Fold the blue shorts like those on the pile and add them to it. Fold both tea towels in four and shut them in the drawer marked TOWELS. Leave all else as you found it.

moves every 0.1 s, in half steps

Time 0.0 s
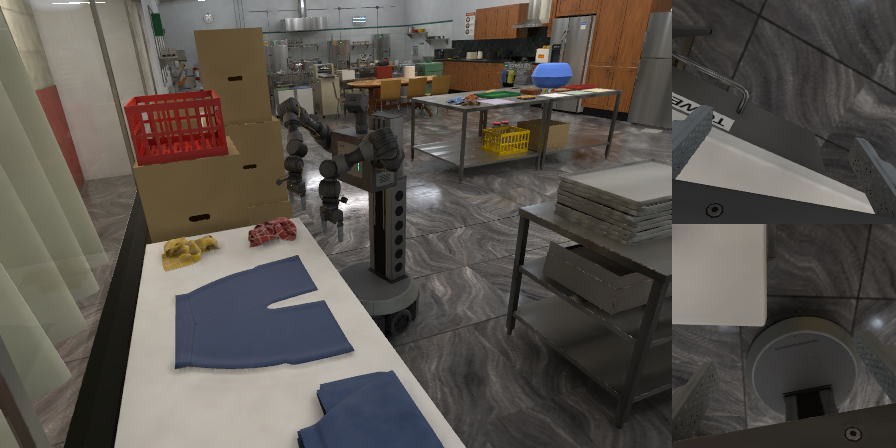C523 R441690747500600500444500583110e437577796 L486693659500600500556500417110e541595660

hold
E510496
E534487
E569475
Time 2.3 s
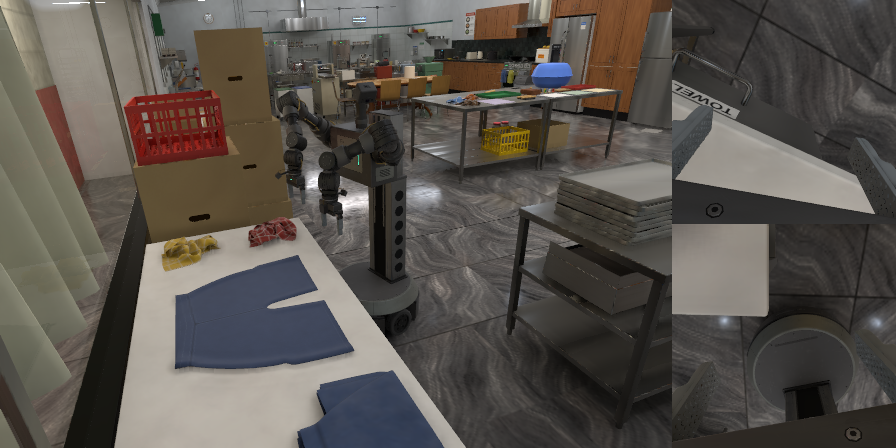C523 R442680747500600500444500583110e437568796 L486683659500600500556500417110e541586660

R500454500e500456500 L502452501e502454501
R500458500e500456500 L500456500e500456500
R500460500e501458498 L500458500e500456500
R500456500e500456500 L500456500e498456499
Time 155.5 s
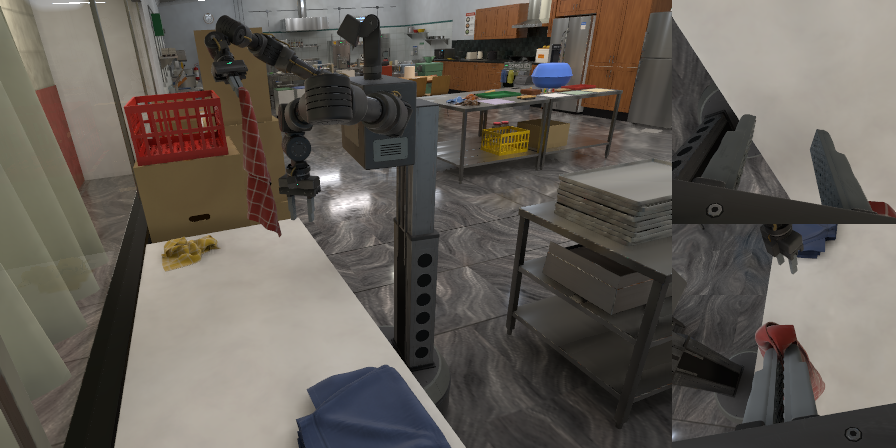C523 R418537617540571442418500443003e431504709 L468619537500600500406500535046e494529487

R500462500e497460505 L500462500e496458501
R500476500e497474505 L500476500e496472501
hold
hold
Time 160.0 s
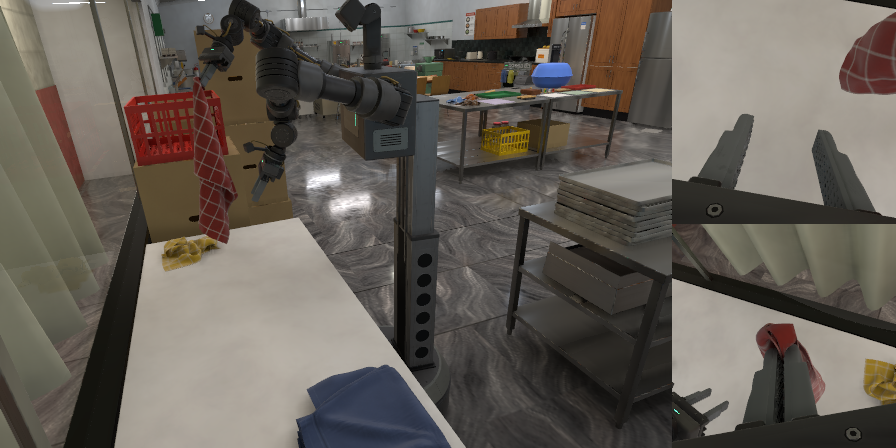C523 R390527601455570445423500564003e433493697 L428609562447585494482496598049e463518516

R472496486500534500500 L472490529498520520500
R475498485500534500500e521476445 L472490529498520520500
R472496486500532500500e527470444 L472490529498522520500
R472494488500532502500e528474442 L472490529498522520500
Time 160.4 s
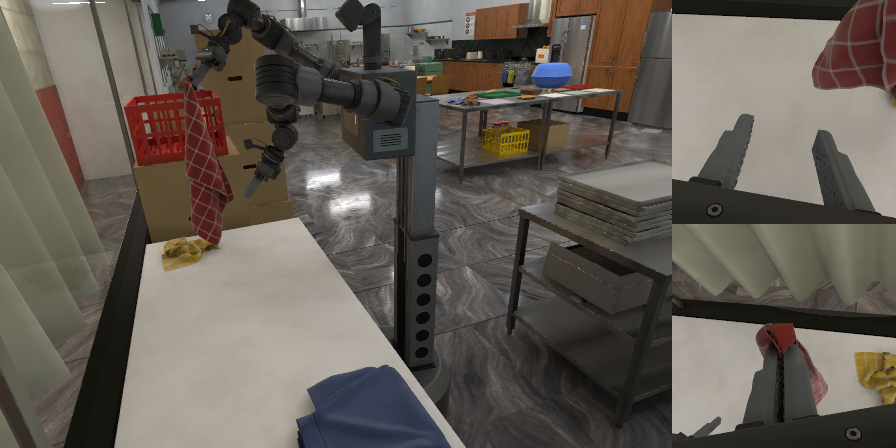C523 R384526599444571457439500579003e436489686 L423608568437577501497496600049e462521515

R472494486500532502500e523484435 L473488531498522520500
R474498487500530500500e525486438 L478488530498520518500
R478498489500526500500e526484442 L478490526499518516500
R481498492500522500500e524488450 L484492521500514512500
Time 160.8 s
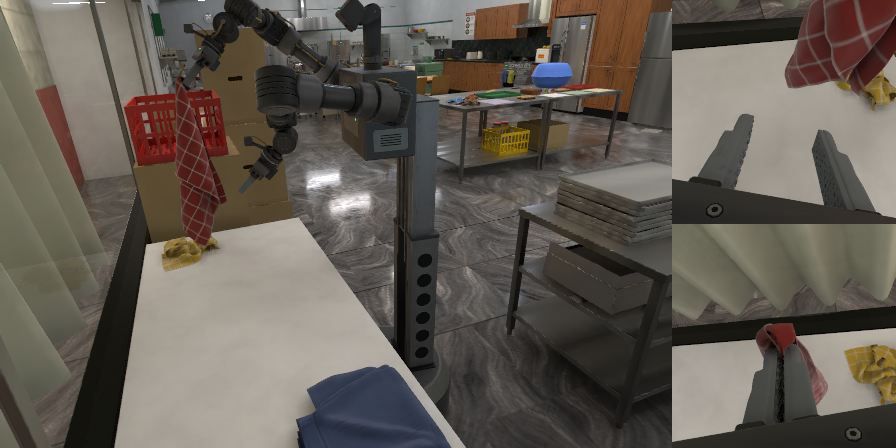C523 R379526596437571469456500590003e441486675 L418606574428569509511499599049e462527513

R485498493500518500500 L486492518500512510500
R489498496500514500500 L493494515498510508500
R492498498500510502500 L494496511499506506500
R496498499500506502500
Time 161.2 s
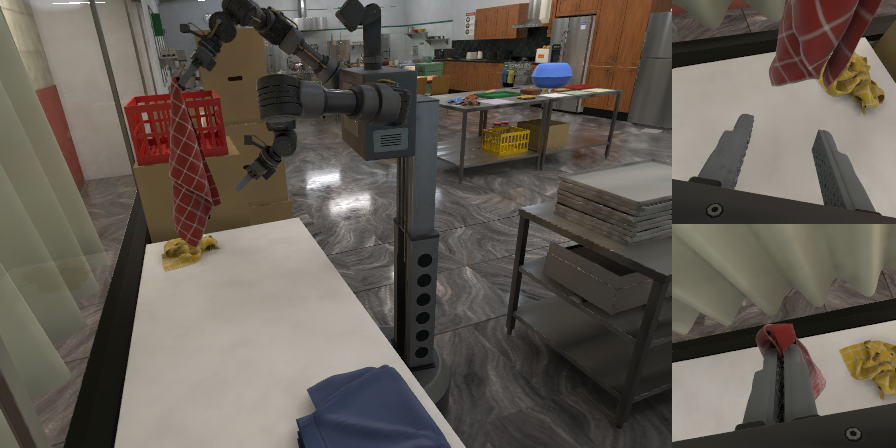C523 R376525595434571475466500594003e444486668 L416605576425565513517500598049e463531510

hold
hold
hold
hold
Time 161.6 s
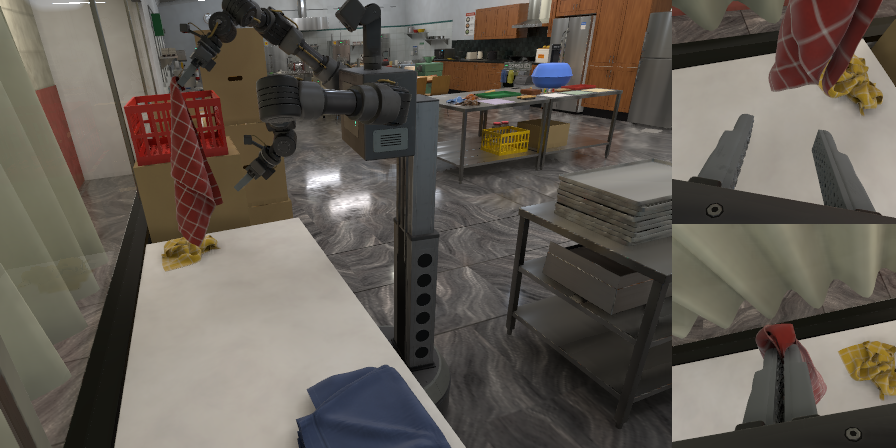C523 R376525595433570476467500594003e444486667 L415604577425565513518500598049e463531510

hold
hold
R500500502
hold
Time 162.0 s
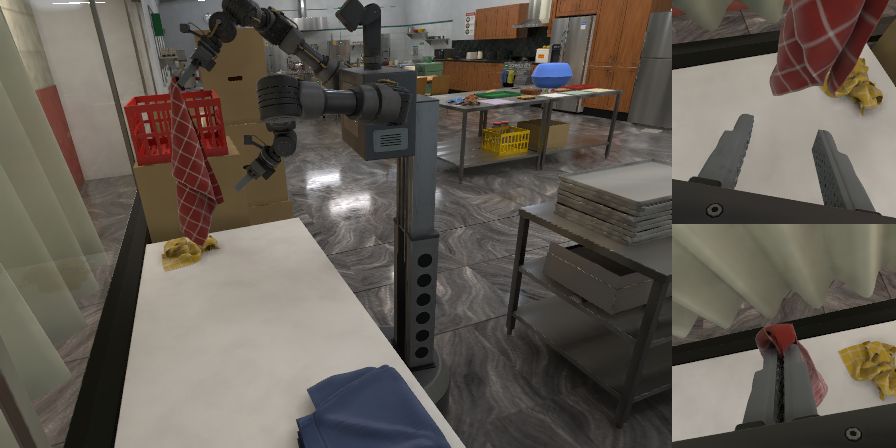C523 R376525595433570476467500594003e444486667 L416604577425565513518500598049e463531510

hold
hold
hold
hold
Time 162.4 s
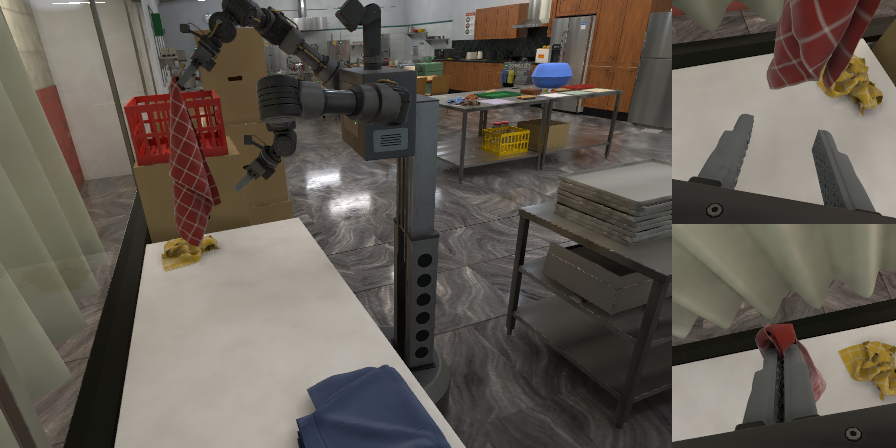C523 R376525595433570476467500594003e444486667 L416604577425565513518500598049e463531510

hold
hold
hold
hold
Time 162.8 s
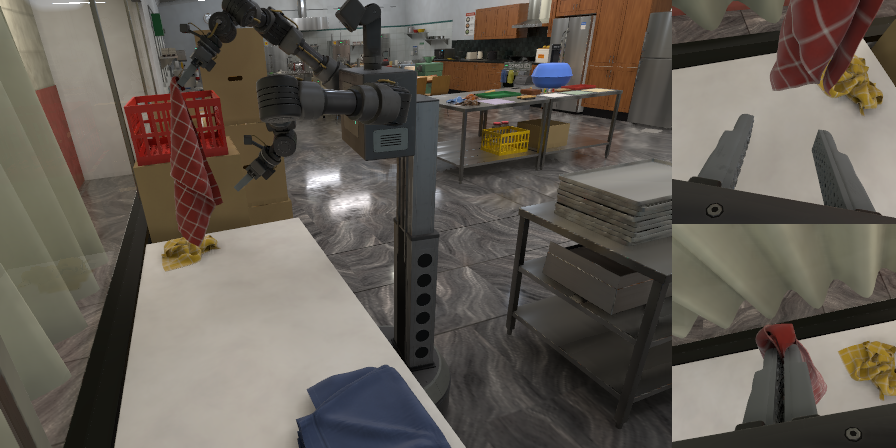C523 R376525595433570476467500594003e444486667 L416604577425565513518500598049e463531510

hold
hold
hold
hold
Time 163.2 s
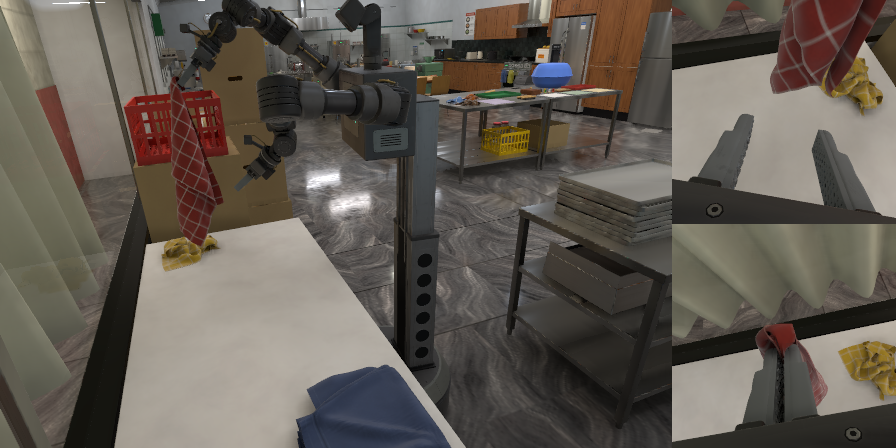C523 R376525595433570476467500594003e444486667 L416604577425565513518500598049e463531510

hold
hold
hold
hold
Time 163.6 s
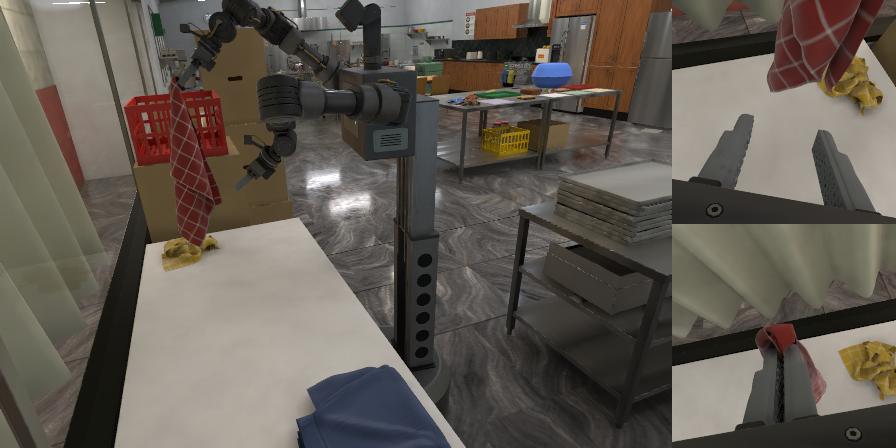C523 R376525595433570476467500594003e444486667 L416604577425565513518500598049e463531510

hold
hold
hold
hold
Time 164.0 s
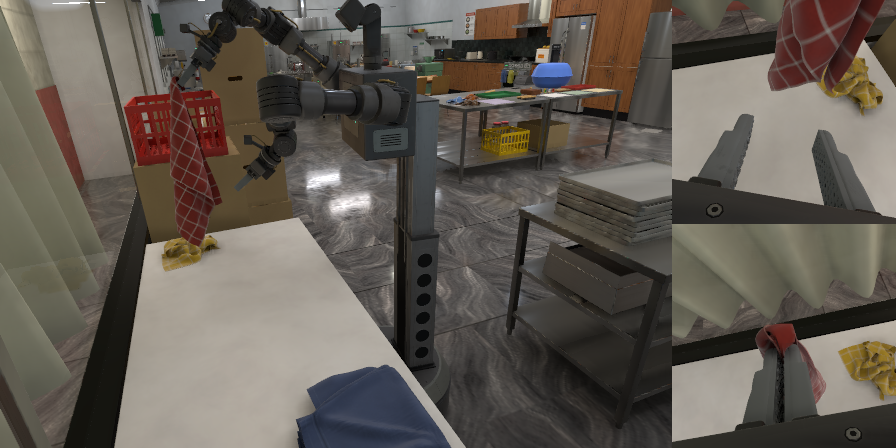C523 R376525595433570476467500594003e444486667 L416604577425565513518500598049e463531510

hold
hold
hold
hold
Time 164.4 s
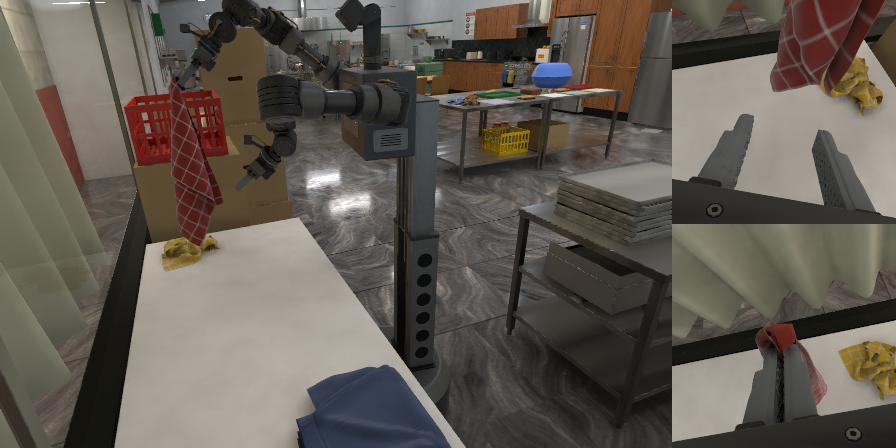C523 R376525595433570476467500594003e444486667 L416604577425565513518500598049e463531510

hold
hold
L499502504500502502500
L491510516502504509500
L480522529504506513500
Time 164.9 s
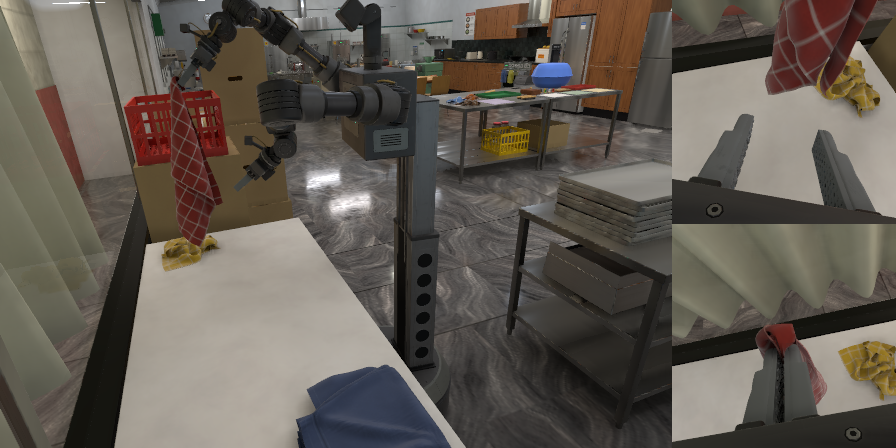C523 R376525595433570476467500594003e444486667 L415606579423562515519500598049e463533510

L472530537505506517500e503590484
L470530539504506519500e515606478
L472530539506506520500e531622469
L474530540506506520497e540634471
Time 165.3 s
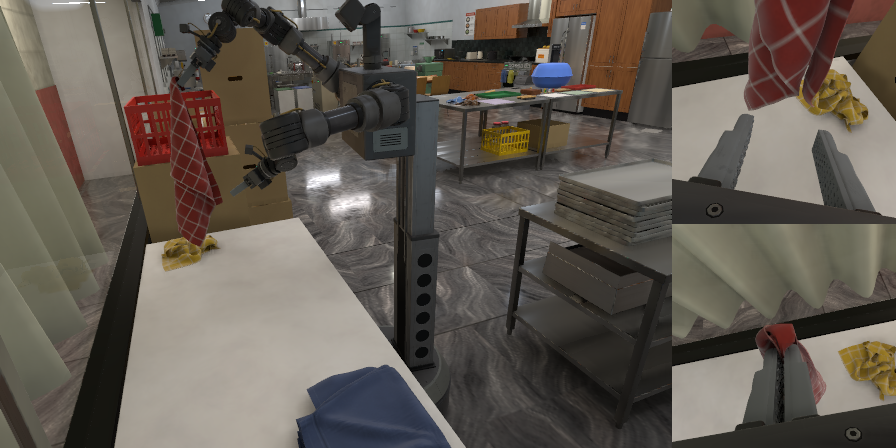C523 R376525595433570476467500594003e444485667 L409612586417553520523499597049e465552506

L474526538506506520500e540630485
L473524535504506519500e530614502
L474520529504506519500
L476518526503506517500
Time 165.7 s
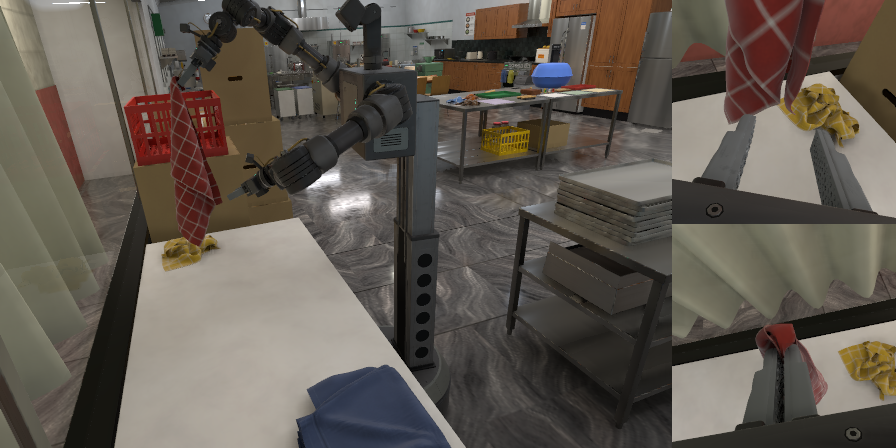C523 R376525595433570476467500594003e444485667 L404617593413543524527500596046e470573506

L482512521504504513500
L489508516502502509500
L494504509
hold
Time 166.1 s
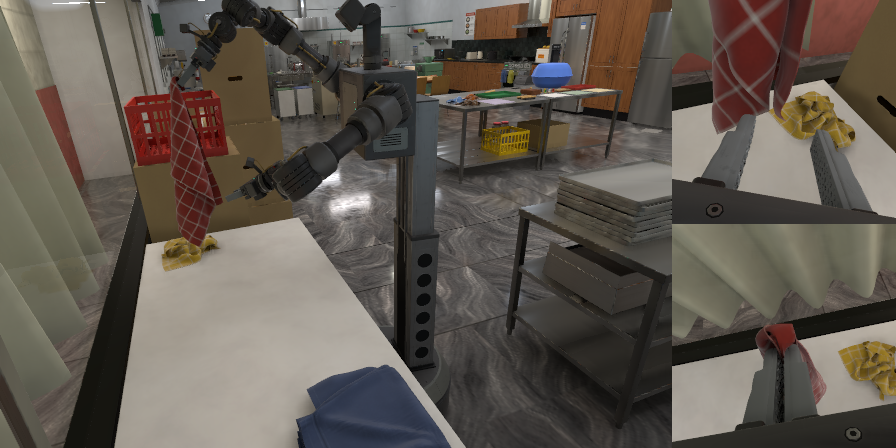C523 R376525595433570476467500594003e444486667 L402619595411538526528500596046e470580510

hold
hold
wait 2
L485506503
L470510506500500500497
